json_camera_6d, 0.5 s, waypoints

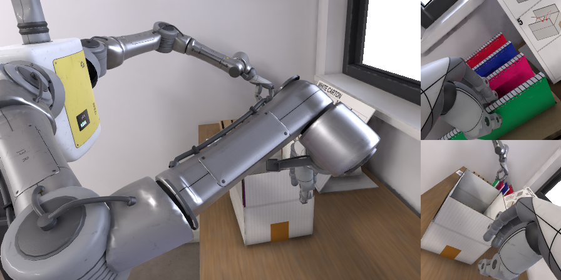R 182 97 620, 10 79 61, 6 -61 79, 29, tips 15 28 134, 25 74 135, 7 74 136, -11 74 131. L 254 -161 1434, 9 92 38, -100 9 0, 4, tips 16 -36 133, 25 -57 134, 6 -57 135, -11 -57 131. Base. Camera 1365, -9 -92 -38
{"right": {"position": [0.182, 0.097, 0.620], "rotation": [-0.993, 0.048, 0.109, 0.057, -0.615, 0.787], "gripper": 0.029, "thumb": [0.015, 0.028, 0.134], "index": [0.025, 0.074, 0.135], "middle": [0.007, 0.074, 0.136], "ring": [-0.011, 0.074, 0.131]}, "left": {"position": [0.254, -0.161, 1.434], "rotation": [0.035, 0.377, -0.925, -0.995, 0.095, 0.001], "gripper": 0.004, "thumb": [0.016, -0.036, 0.133], "index": [0.025, -0.057, 0.134], "middle": [0.006, -0.057, 0.135], "ring": [-0.011, -0.057, 0.131]}, "base": [0.000, 0.000, 0.000]}

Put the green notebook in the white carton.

{"right": {"position": [0.182, 0.097, 0.621], "rotation": [-0.993, 0.048, 0.110, 0.057, -0.615, 0.786], "gripper": 0.030, "thumb": [0.015, 0.028, 0.134], "index": [0.025, 0.074, 0.135], "middle": [0.006, 0.074, 0.136], "ring": [-0.011, 0.074, 0.131]}, "left": {"position": [0.252, -0.190, 1.422], "rotation": [0.037, 0.376, -0.926, -0.995, 0.095, -0.001], "gripper": 0.000, "thumb": [0.018, -0.060, 0.124], "index": [0.023, -0.045, 0.129], "middle": [0.006, -0.049, 0.132], "ring": [-0.011, -0.053, 0.130]}, "base": [0.000, 0.000, 0.000]}
